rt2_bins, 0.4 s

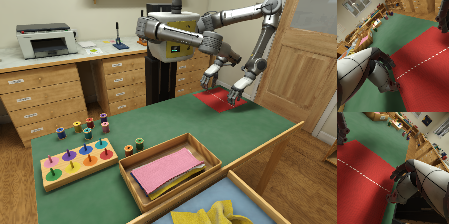R 310 130 802, 0 0 -100, 1 -100 0, 50, tips 13 18 134, 25 84 135, 6 84 135, -11 84 131. L 521 133 802, 0 0 -100, -1 100 0, 50, tips 13 -17 134, 25 -83 136, 6 -84 135, -11 -84 132. Base. Camera 1147 -753 1360, -70 46 -55, 53 84 4

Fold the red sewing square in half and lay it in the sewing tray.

0 129 127 127 128 128 128 131 128 128 128 128 128 128 128 128 128 128 128 128 128 127 128 128 128 128 132 128 128 128 128 128 128 128 128 128 128 128 128 128 128 128
